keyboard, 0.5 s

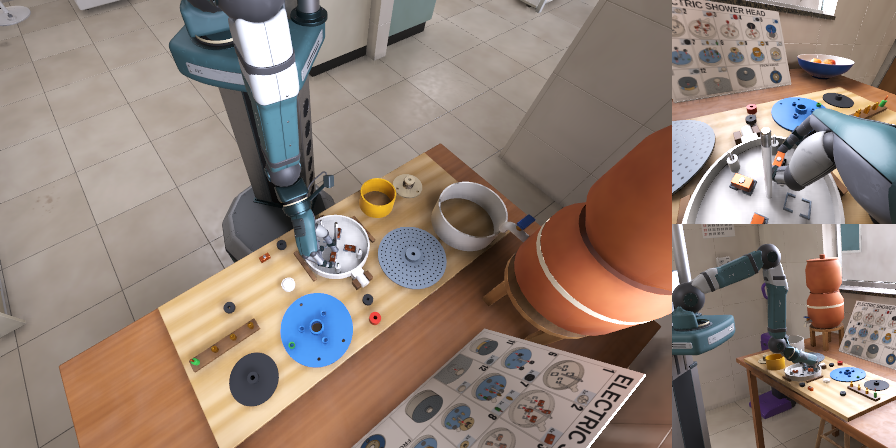R 3 701 331, 59 80 -10, -21 3 -98, 12, tips 16 27 124, 15 63 125, 6 45 63. Base. Camera 748, 1 86 52, 100 -2 0

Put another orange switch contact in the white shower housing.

> f5 x12 thumb -1 -4 1 index -1 3 1
